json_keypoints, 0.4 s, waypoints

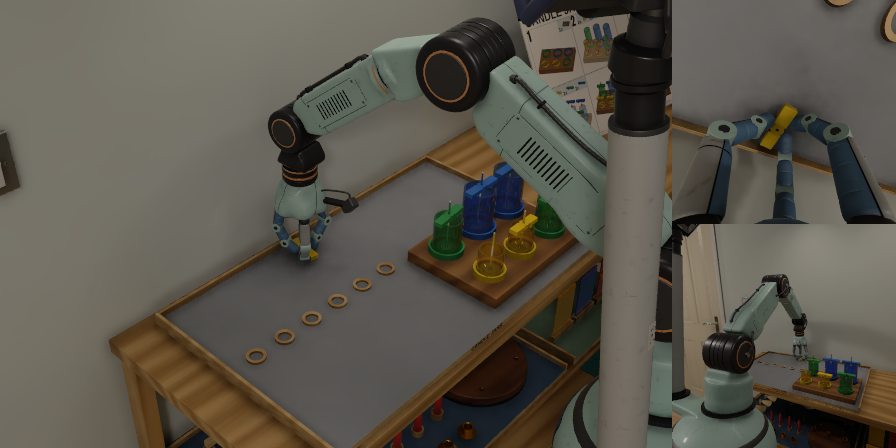R 580 59 28, 1 0 -100, 11 99 0, 16, tips 0 -21 147, 12 8 146, -11 8 146. Base. Camera -315 882 948, 57 -58 -58, -72 -70 -1
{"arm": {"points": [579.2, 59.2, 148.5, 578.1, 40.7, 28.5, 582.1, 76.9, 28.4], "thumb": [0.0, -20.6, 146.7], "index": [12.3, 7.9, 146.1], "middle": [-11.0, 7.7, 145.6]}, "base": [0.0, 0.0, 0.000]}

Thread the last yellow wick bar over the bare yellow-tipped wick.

{"arm": {"points": [579.2, 59.2, 148.5, 578.9, 48.1, 28.5, 581.3, 69.4, 28.5], "thumb": [0.0, -15.6, 145.7], "index": [10.3, 5.2, 145.0], "middle": [-9.9, 5.6, 144.7]}, "base": [-0.2, 0.2, 0.000]}
